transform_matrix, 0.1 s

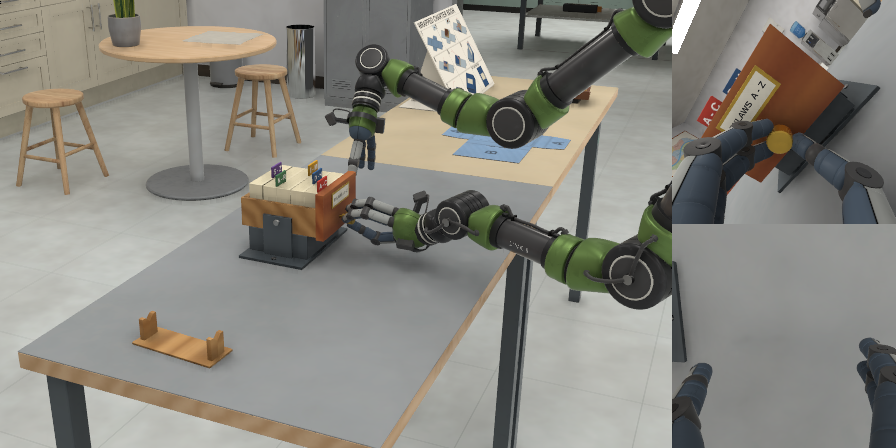R 632 -465 72, 8 -2 -100, -18 -98 0, 126, tips 0 -79 143, 12 78 145, -12 77 145. L 627 -199 71, 94 -34 0, -17 -48 -86, 14, tips 0 14 144, 12 -18 146, -12 -16 146. Base. Camera 538 1353 691, 7 -92 -37, -100 -8 0
right matrix: 0.981 -0.176 0.080 0.632 -0.175 -0.984 -0.017 -0.465 0.081 0.002 -0.997 0.072; gripper: 0.126; thumb: 0.000 -0.079 0.143; index: 0.012 0.078 0.145; middle: -0.012 0.077 0.145
left matrix: -0.294 -0.174 0.940 0.627 -0.805 -0.485 -0.342 -0.199 0.515 -0.857 0.002 0.071; gripper: 0.014; thumb: 0.000 0.014 0.144; index: 0.012 -0.018 0.146; middle: -0.012 -0.016 0.146
base: 0.000 0.000 0.000

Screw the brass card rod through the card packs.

right matrix: 0.981 -0.176 0.080 0.632 -0.175 -0.984 -0.016 -0.465 0.082 0.002 -0.997 0.072; index: 0.012 0.079 0.144; middle: -0.012 0.078 0.144
left matrix: -0.332 0.037 0.943 0.627 -0.936 0.110 -0.334 -0.198 -0.116 -0.993 -0.002 0.071; gripper: 0.000; thumb: 0.000 0.007 0.141; index: 0.012 -0.010 0.144; middle: -0.012 -0.009 0.144
base: 0.000 0.000 -0.001
